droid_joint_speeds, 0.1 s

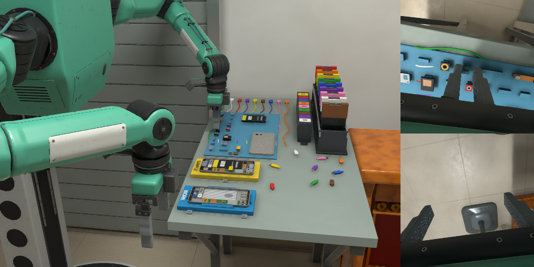R joints 63 79 -79 132 -104 82 -127, 395 -359 149, 0 0 -100, 0 100 0, 110. L joints 68 77 -102 122 67 -65 51, 399 388 35, 0 0 -100, -1 100 0, 18. Torso joints 692. Base. Camera 626 -1063 666, -18 89 -41, 98 18 -3

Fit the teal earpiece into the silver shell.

[0.00, 0.00, 0.00, 0.00, 0.00, 0.00, 0.00, 0.00, 0.00, -0.02, 0.01, 0.01, -0.01, -0.01, 0.03, 0.84, 0.000, 0.000, 0.000, 0.00]
